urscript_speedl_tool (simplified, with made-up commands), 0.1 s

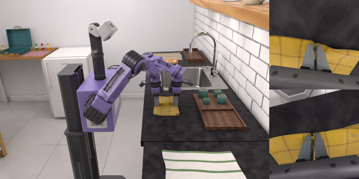R 105 666 1351, 5 100 0, 10 -1 100, 11. L 218 666 1339, -5 100 0, -9 0 -100, 8. Base. Camera 680, -2 38 92, 100 5 0

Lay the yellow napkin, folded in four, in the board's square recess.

right: speedl(in_tool([-0.005, 0.000, -0.115, -0.01, -0.08, 0.00]), a=5)
right: rq_move(241)
left: speedl(in_tool([-0.005, -0.002, -0.112, -0.02, -0.07, -0.01]), a=5)
left: rq_move(235)
set_base([0.000, 0.000, 0.00])
